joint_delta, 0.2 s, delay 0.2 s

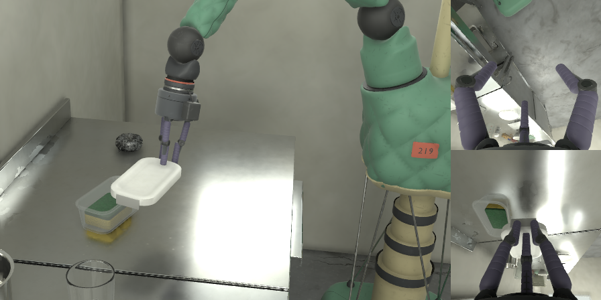R joints 48 24 18 77 -12 32 -59, 459 -645 955, 24 -11 -97, -27 95 -17, 20. L joints -31 29 10 88 -19 64 41, 493 -48 1142, 0 0 -100, 0 100 0, 102. Torso joints 285. Camera 1678 -404 1557, -90 -9 -42, -12 99 4

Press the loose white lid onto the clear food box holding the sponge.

R561551467425529530462491 L501500500500500500500500
